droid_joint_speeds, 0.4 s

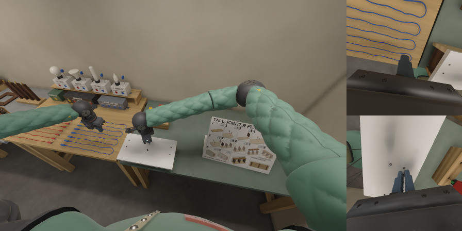R joints 77 9 -107 106 66 -77 -10, 556 190 173, 9 -1 -100, 92 39 8, 6. L joints 53 78 -79 114 -111 66 33, 606 506 183, 9 -1 -100, -11 -99 0, 0. Torso joints 905. Base. Camera 143 13 863, 67 4 -74, 7 -100 0

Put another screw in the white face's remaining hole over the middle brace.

[-0.04, -0.01, -0.03, -0.04, -0.04, 0.03, -0.01, 1.00, 0.00, 0.00, 0.00, 0.00, 0.00, 0.00, 0.00, 1.00, 0.000, 0.000, 0.000, 0.000]
